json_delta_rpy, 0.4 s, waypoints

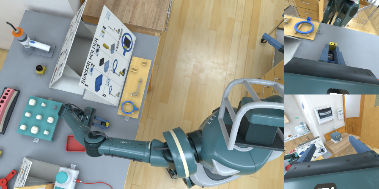R 352 -261 523, 89 45 -7, 46 -89 0, 110. L 313 467 33, -45 -72 -52, -84 54 -2, 19. Base. Camera 20 356 1385, 27 -8 -96, -32 -95 -1

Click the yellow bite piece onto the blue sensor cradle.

{"right": {"position": {"x": 0.3, "y": 0.4, "z": 0.0}}, "left": {"position": {"x": -2.1, "y": -3.0, "z": -13.4}, "rotation": {"roll": 0.1, "pitch": -0.5, "yaw": 0.5}, "grip": 0.00}}
